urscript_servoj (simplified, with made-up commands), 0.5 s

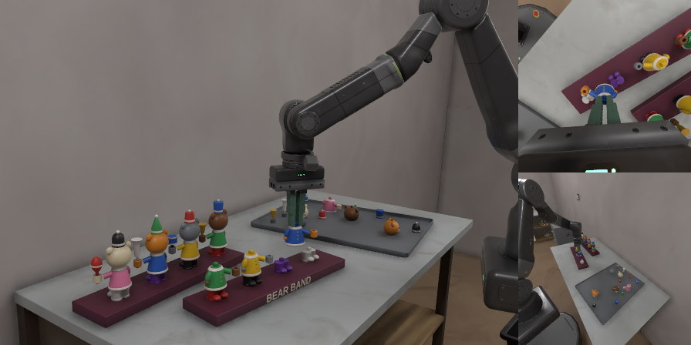R joints -28 43 78 0 59 -103, 567 200 134, -1 -1 -100, 75 66 -1, 7. Torso joints 441. Base. Camera 254 1192 458, 37 -91 -21, -93 -38 2
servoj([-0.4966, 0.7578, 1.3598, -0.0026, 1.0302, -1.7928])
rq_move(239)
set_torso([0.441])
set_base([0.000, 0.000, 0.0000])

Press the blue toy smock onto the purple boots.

servoj([-0.5311, 0.8367, 1.2735, -0.0039, 1.0338, -2.2241])
rq_move(255)
set_base([0.000, 0.000, -0.0002])
